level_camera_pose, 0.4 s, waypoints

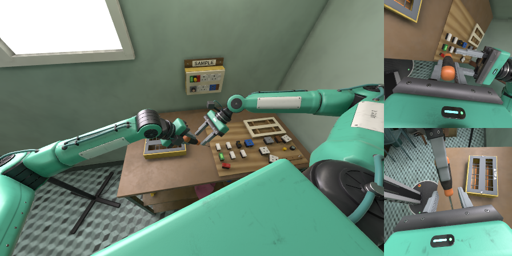R 39 465 348, -65 70 -29, -40 0 92, 50. L -8 450 328, 60 75 26, 69 -66 30, 28. Base. Head -24 49. Camera 713, 0 75 66, 100 0 0
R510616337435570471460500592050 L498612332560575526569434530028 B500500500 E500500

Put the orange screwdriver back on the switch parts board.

R507620335435570472460500592050 L498612332560575526569434530000 E501500
